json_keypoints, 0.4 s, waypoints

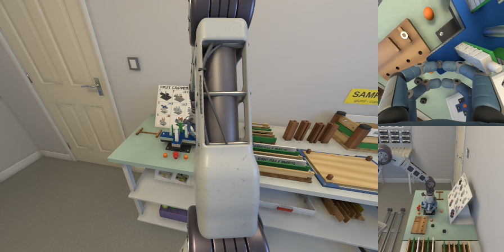R 636 -400 75, -2 -2 -100, 99 -15 -2, 7, tips 18 -13 131, 18 11 131, -18 7 129, -18 -7 129. Base. Head -52 31. Camera 295 119 511, 52 -68 -51, -79 -61 0
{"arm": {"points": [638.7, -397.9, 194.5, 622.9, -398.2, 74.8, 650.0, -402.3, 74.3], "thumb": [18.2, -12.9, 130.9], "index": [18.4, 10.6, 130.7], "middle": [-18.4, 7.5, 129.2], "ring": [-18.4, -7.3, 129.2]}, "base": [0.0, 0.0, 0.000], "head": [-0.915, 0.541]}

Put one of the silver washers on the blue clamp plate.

{"arm": {"points": [639.1, -398.5, 192.3, 627.0, -399.4, 72.5, 646.7, -402.5, 72.2], "thumb": [18.2, -10.1, 128.8], "index": [18.4, 7.1, 129.2], "middle": [-18.4, 5.6, 128.2], "ring": [-18.4, -5.0, 128.3]}}
